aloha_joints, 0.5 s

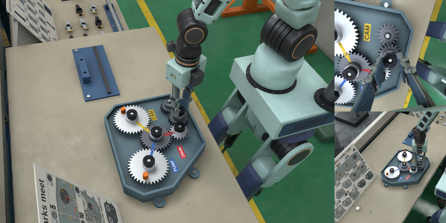R joints -12 9 -20 145 6 26 -127, 299 -32 101, 0 0 -100, -91 -41 1, 31. Torso joints 405. Base. Camera 605 551 828, -27 -60 -75, -94 34 7
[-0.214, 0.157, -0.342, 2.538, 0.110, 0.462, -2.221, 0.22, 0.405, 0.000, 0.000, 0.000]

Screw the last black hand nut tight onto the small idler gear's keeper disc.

[-0.214, 0.157, -0.342, 2.538, 0.110, 0.462, -2.221, 0.13, 0.405, 0.000, 0.000, 0.000]
